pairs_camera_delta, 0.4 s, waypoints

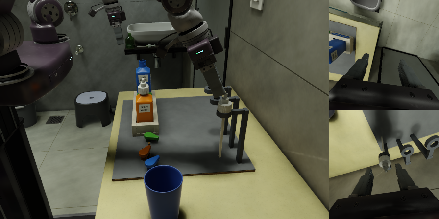R 127 -57 630, 45 80 39, 8 -47 88, 56. L -197 -312 1150, 16 86 49, -17 -46 87, 73. Base. Camera 1420, -2 -88 -47

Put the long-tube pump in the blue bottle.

R: position x=+24 y=+45 z=+25 rotation rx=+0.4 ry=-0.7 rz=+0.3 | L: position x=+0 y=+0 z=+0 | base forward=+0 left=+0 turn_left=+0.0
